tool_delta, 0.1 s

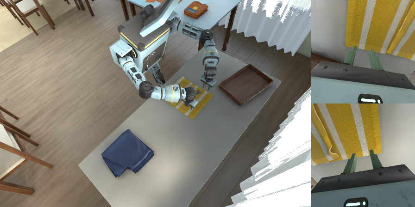R 120 1320 780, 2 100 7, 75 4 -67, 39. L 275 1320 949, -6 100 -1, -74 -4 67, 39. Base. Camera 1404, -9 84 53, 99 11 0

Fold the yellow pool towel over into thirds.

R493522513499497500497 L499478513501498500497 B500500500
